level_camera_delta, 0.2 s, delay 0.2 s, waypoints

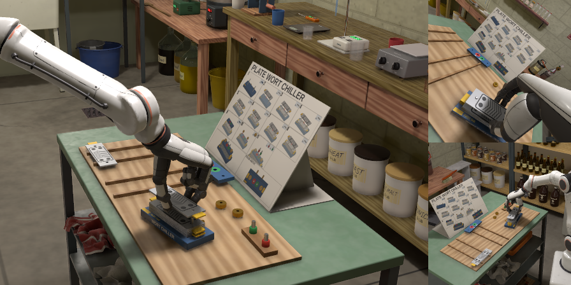R -61 710 1297, -1 100 0, 78 0 63, 45, tips 21 33 176, 34 99 178, 8 99 178, -14 61 80, -31 59 72. Base. Camera 806, 1 40 92, 100 -3 0

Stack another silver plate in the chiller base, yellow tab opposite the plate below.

R500501500500500500486t503534490i498483496m499484495r500500500l501499501 B500500500
